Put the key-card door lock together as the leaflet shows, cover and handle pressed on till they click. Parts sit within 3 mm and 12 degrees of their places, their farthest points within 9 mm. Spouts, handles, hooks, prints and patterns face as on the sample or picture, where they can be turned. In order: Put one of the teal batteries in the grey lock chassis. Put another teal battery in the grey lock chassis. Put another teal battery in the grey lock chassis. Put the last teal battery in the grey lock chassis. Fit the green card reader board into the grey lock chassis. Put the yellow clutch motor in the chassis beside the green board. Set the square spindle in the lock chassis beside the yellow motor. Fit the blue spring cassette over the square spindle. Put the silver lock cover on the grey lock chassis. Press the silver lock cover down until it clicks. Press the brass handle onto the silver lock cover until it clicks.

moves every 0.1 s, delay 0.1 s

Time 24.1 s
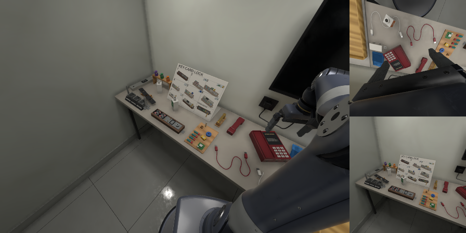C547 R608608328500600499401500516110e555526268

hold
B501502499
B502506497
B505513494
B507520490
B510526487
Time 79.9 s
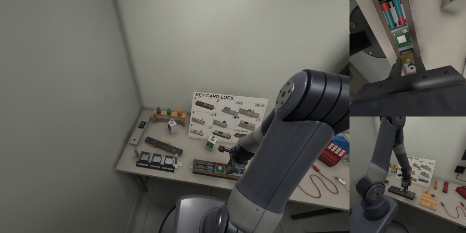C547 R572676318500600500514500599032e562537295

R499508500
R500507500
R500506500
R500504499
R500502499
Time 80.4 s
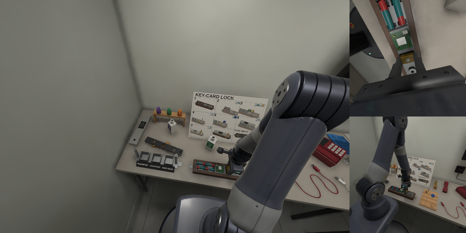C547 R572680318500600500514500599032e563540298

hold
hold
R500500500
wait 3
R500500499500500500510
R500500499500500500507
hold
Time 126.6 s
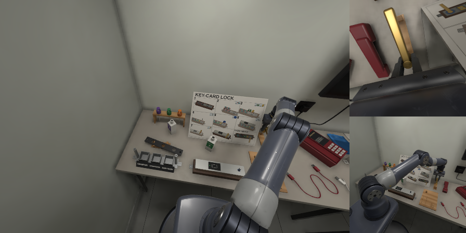C548 R647672380500600499401500514022e596586318

R491464462
R488473455
R485480452
R482485450
R478490450
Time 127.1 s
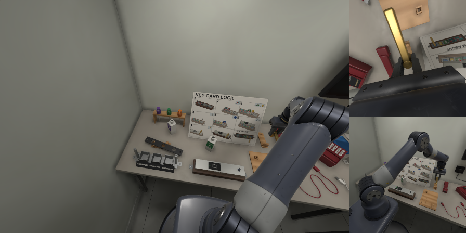C547 R639658354500600500401500514022e590558304

R475493451
R470495454
R466497458
R461499462
R457500467
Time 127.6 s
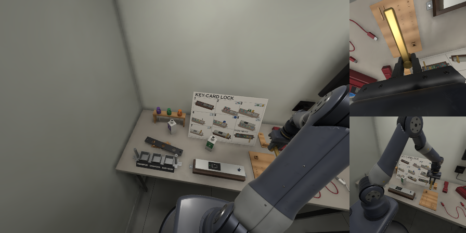C547 R621656332500600500401500514022e579541289

R454501471
R452501475
R449503479
R450505482
R453508484
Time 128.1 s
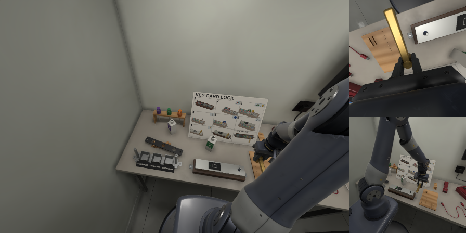C547 R595659319500600500401500514022e566532281

R459510487
R472511492
R486510496
R495507498
R499502499500500500500
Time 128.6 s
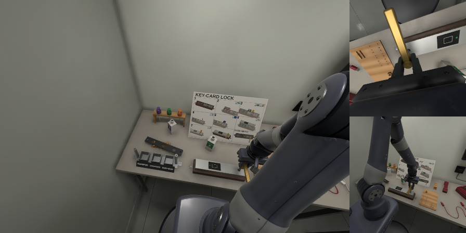C547 R584664316500600500401500514022e562532282

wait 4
R500500500
hold
R501500500
hold
hold
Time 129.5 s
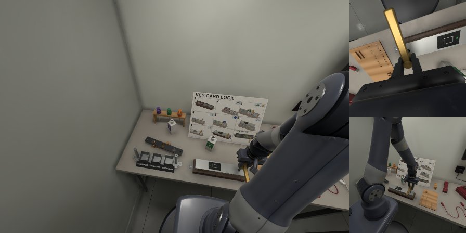C547 R585664317500600500401500514022e562532283

hold
R498500498500501500500
R498501497
R499503498
R500506499
R500506500
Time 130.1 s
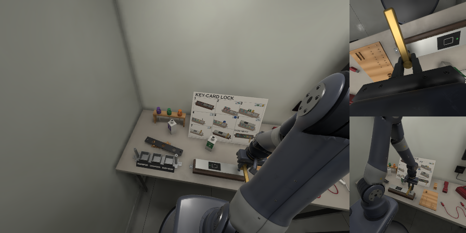C547 R584665316500600500401500515022e563532284

R500506500
R500508499
R500510499
R500509500
R500508500
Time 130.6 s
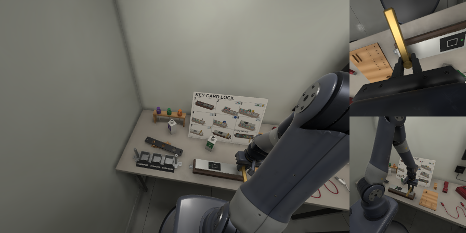C547 R584670316500600500401500515022e565535288

R500507499
R500506499
R500506499
R500507499
R500509498
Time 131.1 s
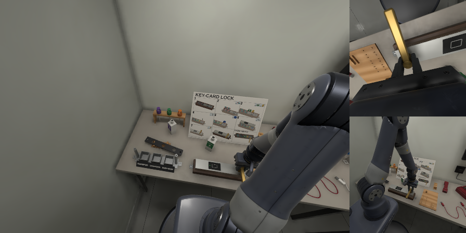C547 R584673316500600500401500515022e567536290

R500511498
R500509498
hold
hold
R500503499
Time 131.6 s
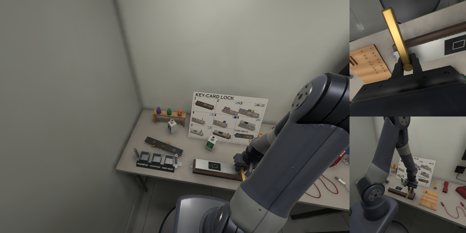C547 R584674316500600500401500515022e568537291

R500502499
R500500499
R500498499
hold
hold
R500499499
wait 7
R500500499500500500514
hold
hold
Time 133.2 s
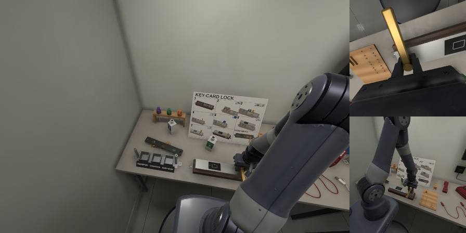C547 R584675316500600500401500515031e568537291

R500499500
R500498500500500500534
R500493500
R500485499
R500474499
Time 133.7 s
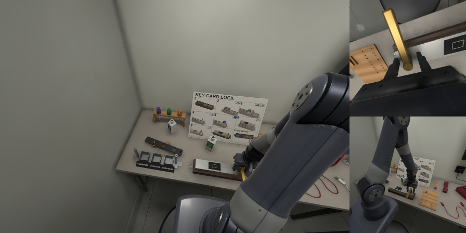C547 R584672316500600500401500515058e566535289

R501465499
R507459499
R514457499
R520463497
R523473496
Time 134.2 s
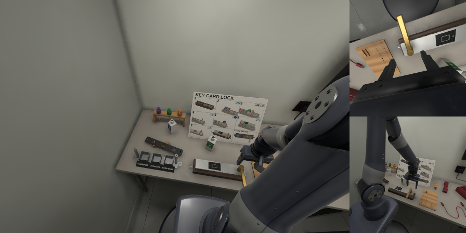C547 R589651315500600500401500515070e557528272

R520482497
R512489498
R505495499
hold
hold
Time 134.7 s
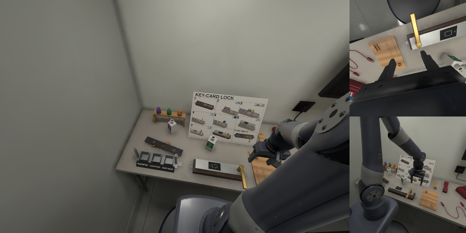C547 R595645314500600500401500515070e556527269

hold
hold
hold
hold
hold
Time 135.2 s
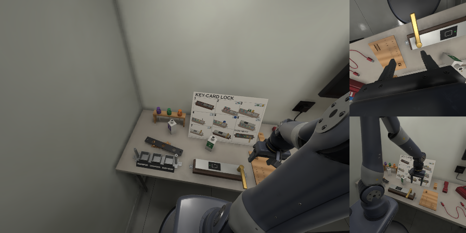C547 R595645314500600499401500515070e557527269

hold
hold
hold
hold
hold
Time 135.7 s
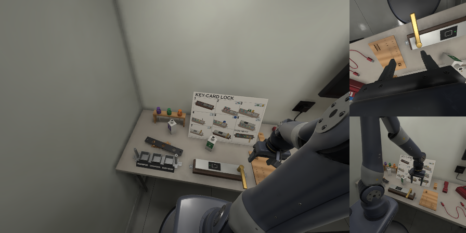C547 R595645314500600499401500515070e557527269

done
